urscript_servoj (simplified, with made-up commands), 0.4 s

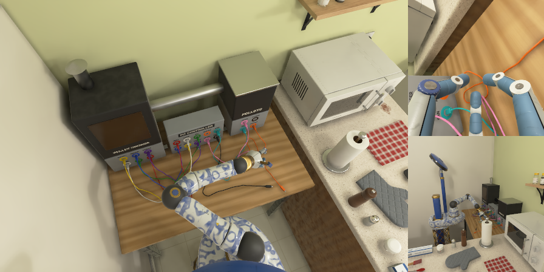R joints -45 81 -80 131 -65 -30 -33, 457 -276 116, 28 -71 -65, -23 60 -76, 24, tips 0 -20 147, 18 10 147, -18 10 146. Torso joints 587. Base. Camera 9 180 1335, 47 -15 -87, -32 -95 -1
servoj([-0.7903, 1.4105, -1.3919, 2.2839, -1.1312, -0.5278, -0.5711])
rq_move(211)
set_thumb([0.000, -0.020, 0.147])
set_index([0.018, 0.010, 0.147])
set_middle([-0.018, 0.010, 0.146])
set_torso([0.587])
set_base([0.000, 0.000, 0.0000])

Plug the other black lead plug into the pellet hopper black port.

servoj([-0.8926, 1.3916, -1.3476, 2.2712, -1.8091, -0.4406, 0.3027])
set_index([0.017, 0.010, 0.147])
